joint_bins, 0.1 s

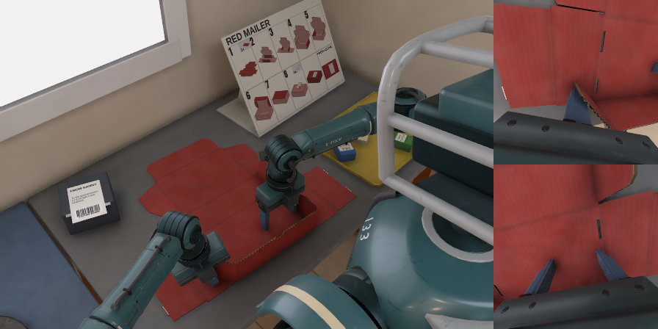R joints 78 25 -92 102 -102 86 -102, 414 -52 15, 1 0 -100, 0 -100 0, 76. L joints 67 58 -79 121 83 -77 50, 367 175 24, -2 -24 -97, -19 -95 24, 0. Torso joints 292. Base. Camera -74 416 836, 57 -44 -69, -61 -79 -1

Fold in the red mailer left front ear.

128 128 128 128 128 128 128 177 128 118 129 123 126 129 141 1 128 128 128 128
